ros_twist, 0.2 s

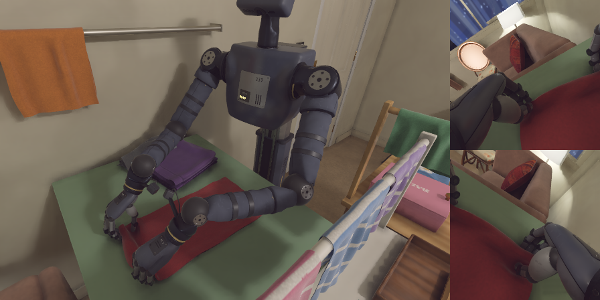R 639 -93 816, 4 12 -99, 99 -17 2, 29, tips 16 26 124, 21 70 125, 4 71 125, -13 68 122, -27 70 109. L 674 75 833, 14 -20 -97, -97 16 -17, 0, tips 19 -45 123, 21 -59 127, 4 -51 124, -13 -48 121, -28 -51 110. Base. Camera 827 459 1441, -66 -54 -53, -65 76 3

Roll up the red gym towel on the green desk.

right_twist: {linear: {x: 0.000, y: 0.000, z: 0.000}, angular: {x: 0.00, y: 0.00, z: 0.00}}
right_gripper: {position: 0.004}
right_thumb: {thumb_x: 0.005, thumb_y: 0.058, thumb_z: -0.014}
right_index: {index_x: 0.000, index_y: -0.024, index_z: 0.000}
right_middle: {middle_x: 0.000, middle_y: -0.017, middle_z: -0.001}
right_ring: {ring_x: 0.000, ring_y: 0.000, ring_z: 0.000}
right_little: {little_x: 0.000, little_y: 0.000, little_z: 0.000}
left_twist: {linear: {x: 0.000, y: 0.000, z: 0.000}, angular: {x: 0.00, y: 0.00, z: 0.00}}
left_gripper: {position: 0.000}
left_thumb: {thumb_x: 0.000, thumb_y: 0.000, thumb_z: 0.000}
left_index: {index_x: 0.000, index_y: 0.000, index_z: 0.000}
left_middle: {middle_x: 0.000, middle_y: 0.000, middle_z: 0.000}
left_ring: {ring_x: 0.000, ring_y: 0.000, ring_z: 0.000}
left_little: {little_x: 0.000, little_y: 0.000, little_z: 0.000}
cmd_vel: {linear: {x: 0.000, y: 0.000}, angular: {z: 0.00}}
